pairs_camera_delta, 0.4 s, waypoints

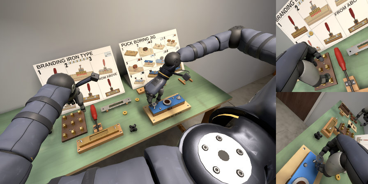R 80 56 658, 3 77 63, -84 36 -41, 9, tips 15 30 124, 15 63 125, 7 45 63, -10 42 56, -22 42 51. L -251 61 597, 9 74 67, 52 54 -66, 22, tips 15 -21 124, 15 -72 126, 6 -43 74, -10 -40 66, -22 -39 59. Base. Camera 1454, -9 -74 -67

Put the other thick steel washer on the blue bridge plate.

R: position x=+2 y=+4 z=+4 rotation rx=+0.0 ry=+0.1 rz=+0.0 grip=-9 thumb thumb_x=+2 thumb_y=+10 thumb_z=-2 index index_x=+2 index_y=-10 index_z=-3 middle middle_x=+0 middle_y=-1 middle_z=+1 ring ring_x=-1 ring_y=+0 ring_z=+1 little little_x=+1 little_y=-1 little_z=+1 | L: position x=+0 y=+0 z=+0 rotation rx=+0.2 ry=+0.4 rz=+0.2 grip=-1 thumb thumb_x=+0 thumb_y=+0 thumb_z=+0 index index_x=+0 index_y=+1 index_z=+0 middle middle_x=+0 middle_y=+0 middle_z=+0 ring ring_x=+0 ring_y=+0 ring_z=+0 little little_x=+1 little_y=-1 little_z=-1 | base forward=+0 left=+0 turn_left=+0.0
